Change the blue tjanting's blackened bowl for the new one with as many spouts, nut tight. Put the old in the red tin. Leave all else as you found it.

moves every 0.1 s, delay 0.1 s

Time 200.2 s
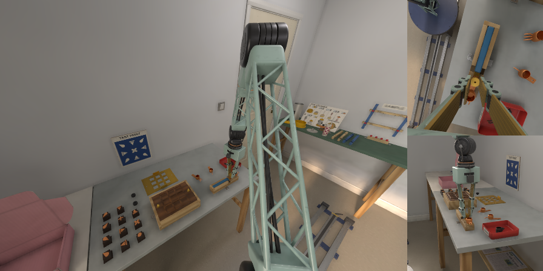C529 R555684432500600500439500579023e551495377

R500500500500542501500
R500500500500542500500
R500500501500542500500
R500500501500542500500
R500500500500542500500
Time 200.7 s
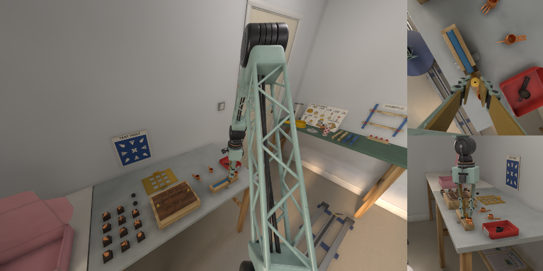C529 R555684432500600500511500599023e551495377

R500500500500541500500
R500500500500541500500
R500501500500541501500
R500501500500542500500
R500501500500542500500
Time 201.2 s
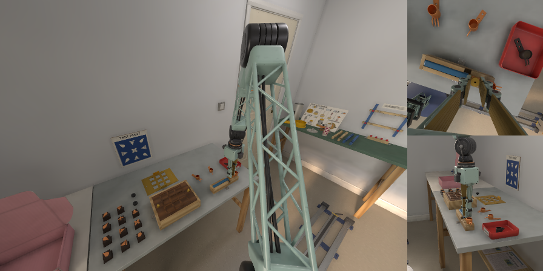C529 R555684432500600500576500565023e551495378

R499500500500542500500
R500501500500537500509
R500500500500521500500
R500500500500507500500
R500500500
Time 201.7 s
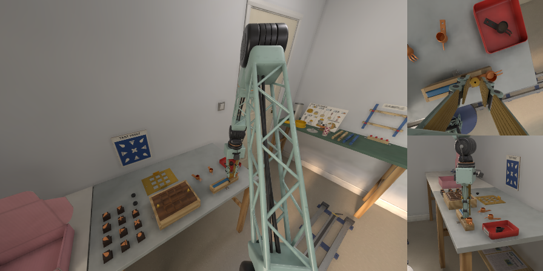C529 R555684432500600500599500513033e551495377

hold
hold
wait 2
R500500500500483500500
R500500500500466500500
R500500500500458500500
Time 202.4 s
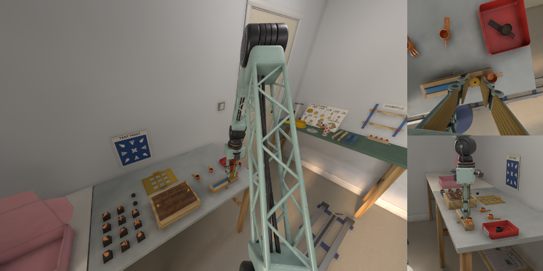C529 R555684432500600500596500528033e551495378

R500500500500458500500
R500500500500458500500
R500500500500458500500
R500500500500459500500
R500500500500459500500
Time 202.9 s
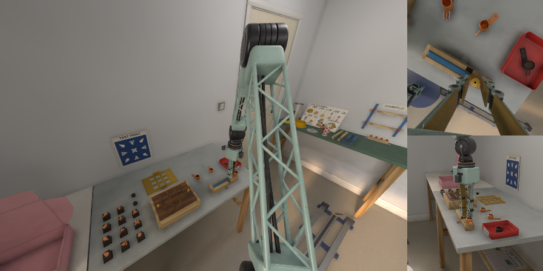C529 R555684432500600500549500587033e551495377

R500500500500458500500
R500500500500458500500
R500500500500459500500
R500500500500459500500
R500500500500458500500
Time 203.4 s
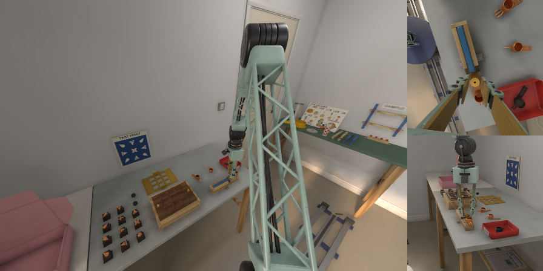C529 R555684432500600500476500597033e551495377

R500500500500458500500
R500500500500459500500
R500500500500459500500
R500500500500458500500
R500500500500458500500
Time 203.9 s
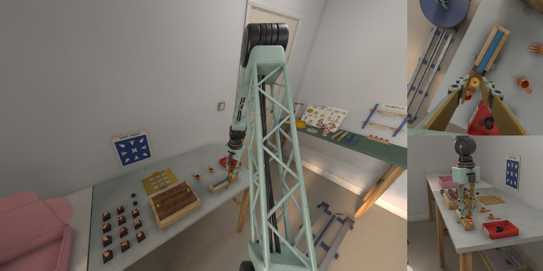C529 R555684432500600500415499553033e551495377

R500500500500459500500
R500500500500459500500
R500500500500459500500
R500500500500458500500
R500500500500458500500
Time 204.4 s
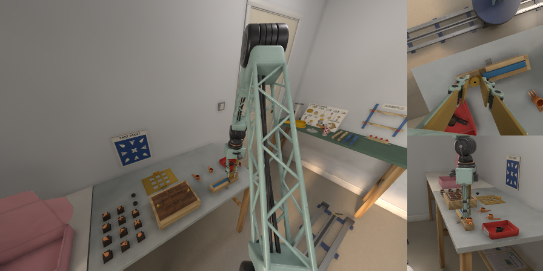C529 R555684432499600500402499480033e551495378

R500500500501459500500
R500500500501459500500
R500500500500458500500
R500500500500458500500
R500500500500459500500
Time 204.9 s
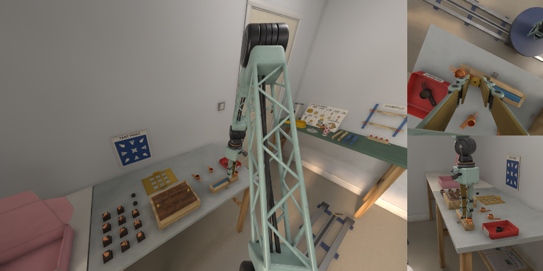C529 R555684432499600500444500417033e551495377

R500500500500459500500
R500500500500458500500
R500501500501458500500
R500500500501459500500
R500500500500459500500
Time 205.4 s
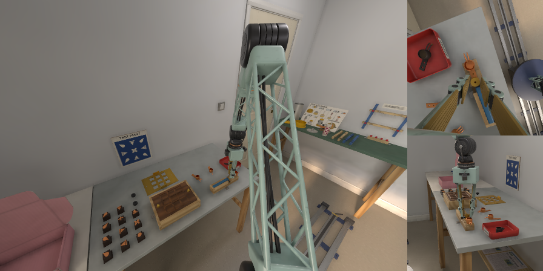C529 R555684432499600500517500401033e551495378

R500500500500459500500
R500500500500458500500
R500500500500458500489
R500500500500469500500
R500500500501486500500
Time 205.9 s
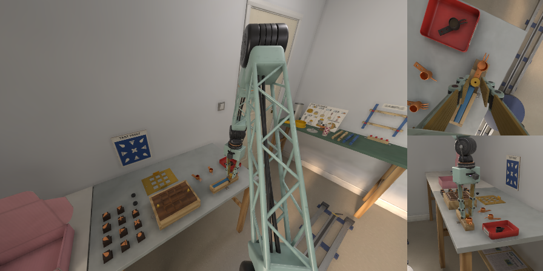C529 R555684432499600500579500439032e551495378

hold
R500500500500500500500
hold
R500500500500500500497
hold
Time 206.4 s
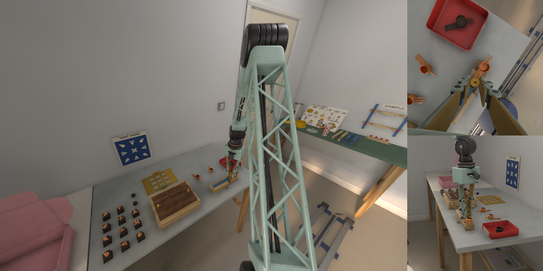C529 R555684432500600500583500445023e551495378

hold
R500500500500517500500
R500500500500534500500
R500500500500542500500
R500500500500542500500
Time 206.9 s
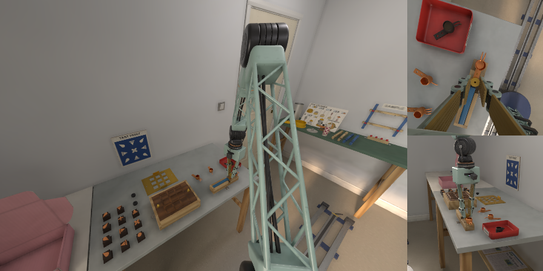C529 R555684432500600501562501422023e551495377

R500500500500542500500
R500500500500542500500
R500500500499542500500
R500500500499542500500
R500500500500542500500
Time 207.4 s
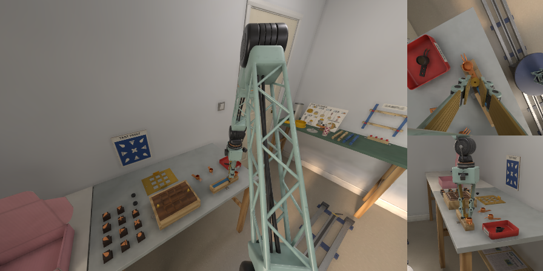C529 R555684432500600500490500400023e550495377

R500500500501541500500
R500500500500541500500
R500500500500542501500
R500500500500542500500
R500500500500541500500
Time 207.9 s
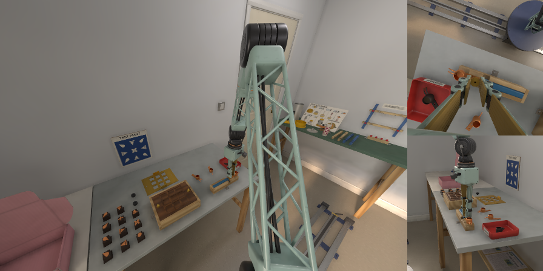C529 R555685432500600500424501435023e550495377

R500500500500541500500
R500500500500542500500
R500500500500542500500
R500500500500541501500
R500500500500541501500
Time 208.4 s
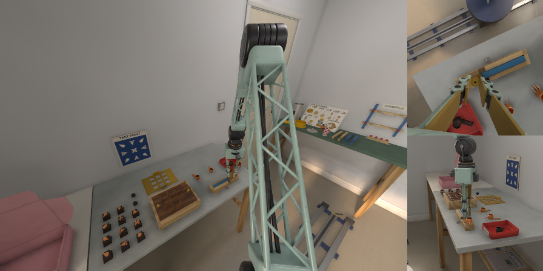C529 R555685432501600500400501506023e550495378

R500499500500542500500
R500499501500542500500
R500500500500542500500
R500500500500541500500
R500500500500541500500
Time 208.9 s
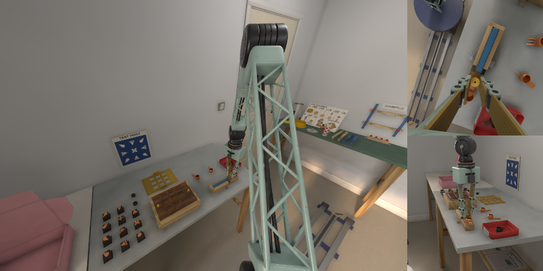C529 R555685432500600500432500573023e550495378

R500500500500542500500
R500500500500542500500
R500499500500542500500
R500499500500541500500
R500500500501541500500
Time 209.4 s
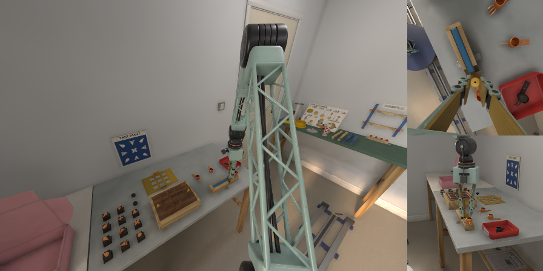C529 R555684432500600500502500600023e550495378

R500500500501541500500
R500500500500542500500
R500500500500542500500
R499499500500542500500
R499499500500541500500
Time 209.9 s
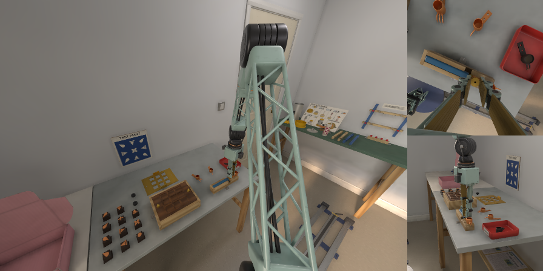C529 R555685432500600500570500571023e550495378

R500500501500541500500
R500500501500541500509
R500500500501531500500
R500500500501515500500
hold
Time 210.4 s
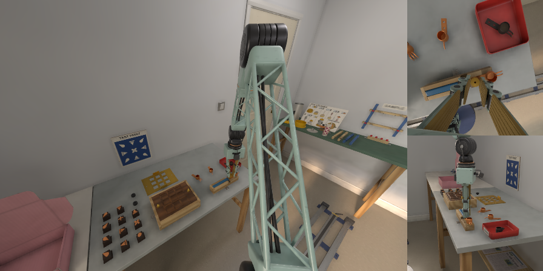C529 R555684432501600500599499513031e550495378

hold
hold
hold
R500500500500483500500
R500500500500466500500
R500500500500458501500
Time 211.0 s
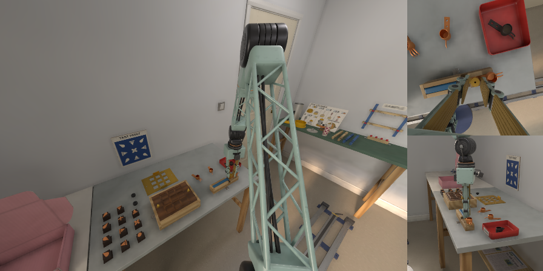C529 R555684432500600500596499528033e550495378

R500500500500458501500
R500500500500459500500
R500500500500459500500
R500500500500458500500
R500500500500458500500
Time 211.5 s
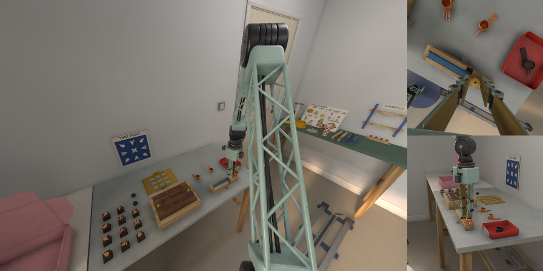C529 R555684432500600500550500587033e551495378

R500500500500458500500
R500500500500458500500
R500500500500459500500
R500500500500459500500
R500500500500458500500
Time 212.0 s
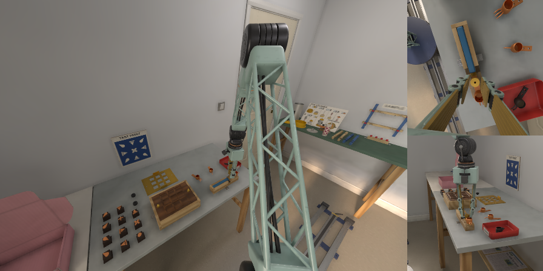C529 R555684432500600500476500597033e551495378

R500500500500458500500
R500500500500459500500
R500500500500459500500
R500500500500459500500
R500500500500459500500
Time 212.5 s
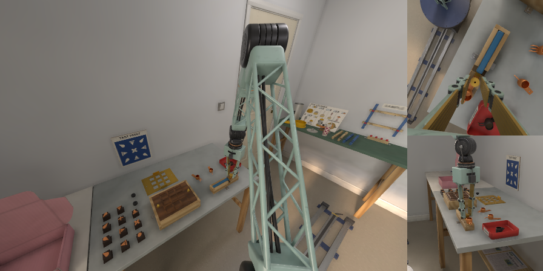C529 R555684432500600500415500553033e551495378

R500500500500458501500
R500500500500458501500
R500500500500458500500
R500500500501459500500
R500500500501459500500
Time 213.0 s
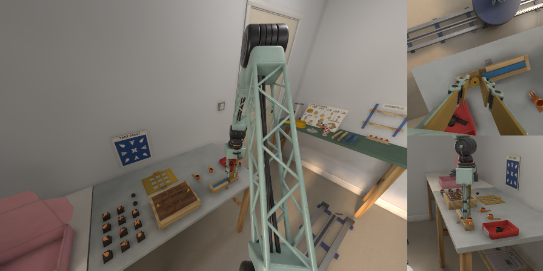C529 R555684432499600499402499479033e551495378

R500500500500459500500
R500500500500458500500
R500500500500458500500
R500500500500458500500
R500500500500459500500
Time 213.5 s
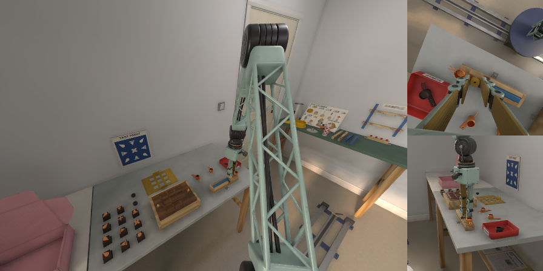C529 R555684432499600499444499417033e551495378

R500500500500459500500
R500500500501459500500
R500500500501458500500
R500500500500458500500
R500500500500459500500
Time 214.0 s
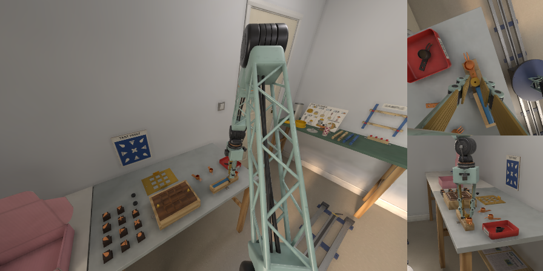C529 R555684432500600500517500401033e551495378

R500500500500459500500
R500500500500459500500
R500500500500459501489
R500500500500469501500
R501500500500485500500
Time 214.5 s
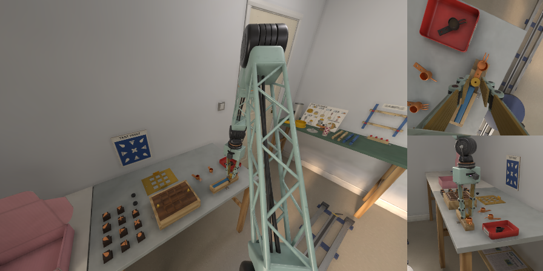C529 R555684432499600499579500439027e551495378

hold
R500500500500500500500
R500500500501500500497
hold
hold
